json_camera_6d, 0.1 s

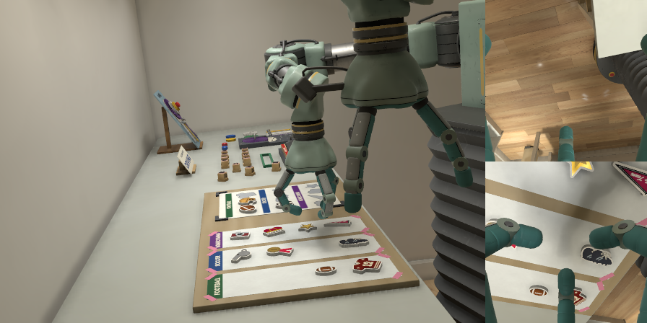R 138 100 1143, 11 97 23, 97 -6 -22, 48, tips 0 -32 133, 27 16 132, -27 16 132. L 171 22 700, 12 97 22, -32 -17 93, 142, tips 0 82 147, 71 -41 147, -71 -41 147. Base. Camera 1251, -11 -97 -22
{"right": {"position": [0.138, 0.100, 1.143], "rotation": [0.195, -0.243, 0.950, 0.975, -0.059, -0.215], "gripper": 0.048, "thumb": [0.000, -0.032, 0.133], "index": [0.027, 0.016, 0.132], "middle": [-0.027, 0.016, 0.132]}, "left": {"position": [0.171, 0.022, 0.700], "rotation": [-0.939, 0.179, -0.293, -0.323, -0.173, 0.930], "gripper": 0.142, "thumb": [0.000, 0.082, 0.147], "index": [0.071, -0.041, 0.147], "middle": [-0.071, -0.041, 0.147]}, "base": [0.000, 0.000, 0.000]}

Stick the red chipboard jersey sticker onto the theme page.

{"right": {"position": [0.175, 0.112, 1.061], "rotation": [0.301, -0.243, 0.922, 0.947, -0.039, -0.319], "gripper": 0.048, "thumb": [0.000, -0.032, 0.133], "index": [0.028, 0.016, 0.132], "middle": [-0.027, 0.016, 0.132]}, "left": {"position": [0.171, 0.022, 0.700], "rotation": [-0.939, 0.178, -0.293, -0.323, -0.174, 0.930], "gripper": 0.142, "thumb": [0.000, 0.082, 0.147], "index": [0.071, -0.041, 0.147], "middle": [-0.071, -0.041, 0.147]}, "base": [0.000, 0.000, 0.000]}
